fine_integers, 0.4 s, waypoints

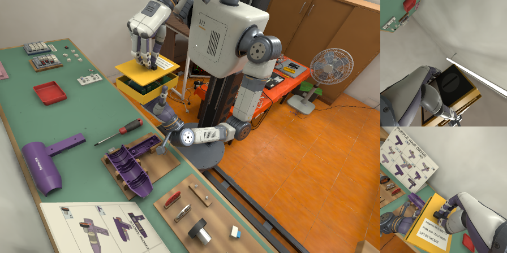R 499 116 1140, 6 1 -100, 98 21 6, 7, tips 15 36 124, 23 58 126, 5 58 125, -10 42 56, -22 41 51. L 505 118 1071, 6 -10 99, -32 94 12, 96, tips 14 10 123, 21 -109 122, 4 -105 126, -13 -103 122, -28 -101 104. Base. Camera 757 511 1399, -53 -43 -73, -73 66 14
49917,11577,114027,19476,24137,610,712,1492,3565,12352,2285,5780,12583,544,5774,12498,-1013,4202,5630,-2174,4142,5134,50536,11829,107109,1131,419,3309,9600,1397,996,12306,2062,-10904,12244,386,-10490,12582,-1318,-10333,12202,-2768,-10071,10427,0,0,0

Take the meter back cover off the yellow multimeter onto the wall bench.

49932,11579,114686,19478,24129,593,0,2169,7816,9804,1873,3209,11325,465,3695,11277,-1025,4226,5601,-2135,4141,5131,50527,11808,107206,1133,411,3309,8724,1414,-4009,12314,2019,-7183,12752,459,-8676,12661,-1234,-9172,12387,-2785,-10234,10397,5,-2,-3
